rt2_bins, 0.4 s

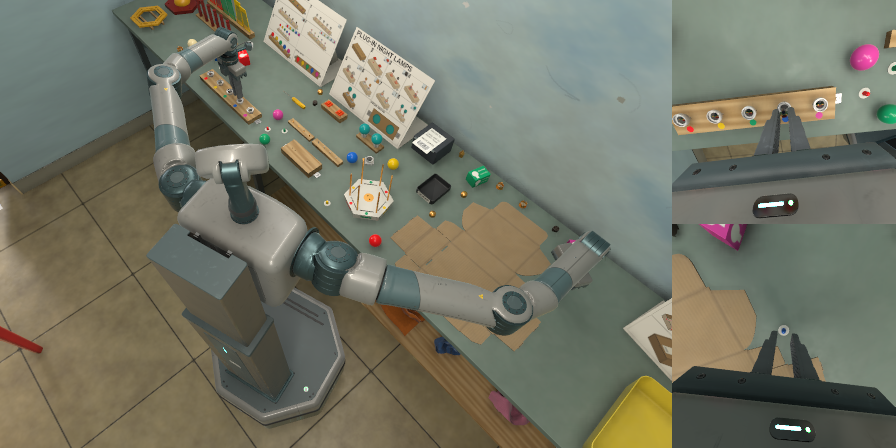R 501 -797 59, 0 0 -100, -74 -68 0, 25. L 694 583 72, 0 0 -100, -29 -96 0, 15. Base. Camera -340 -473 1364, 45 25 -85, 50 -87 1

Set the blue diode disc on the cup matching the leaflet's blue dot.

0 128 128 105 128 128 128 205 128 128 123 128 128 128 255 128 128 128
